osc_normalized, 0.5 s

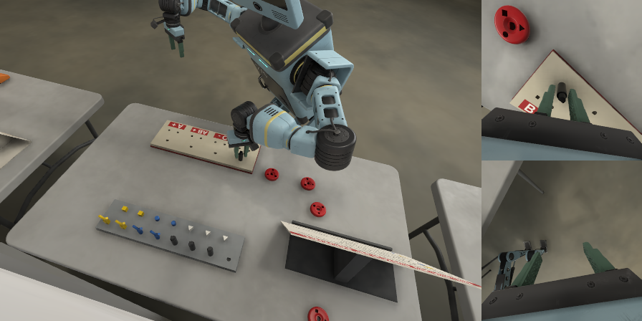R 401 -391 182, 0 0 -100, 16 -99 0, 80. L 377 249 56, 0 0 -100, 97 -26 0, 26. Base. Camera 701 762 788, -33 -52 -79, -88 47 6

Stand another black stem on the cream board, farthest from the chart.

[0.000, 0.000, 0.000, 0.000, 0.000, 0.000, -0.45, -0.006, 0.006, 0.062, 0.012, -0.003, 0.000, 0.48, 0.000, 0.000, 0.000]
